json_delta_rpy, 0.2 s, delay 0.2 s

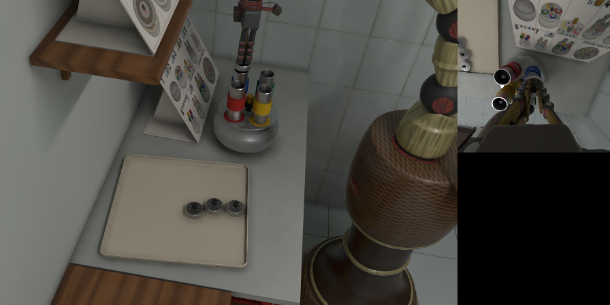R 557 -291 297, 0 0 -100, -5 -100 0, 13. Camera 883 1023 1168, -17 -70 -69, -98 15 9

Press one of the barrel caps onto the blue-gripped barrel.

{"arm": {"position": {"x": -1.2, "y": 0.5, "z": -0.1}, "grip": 0.00}}
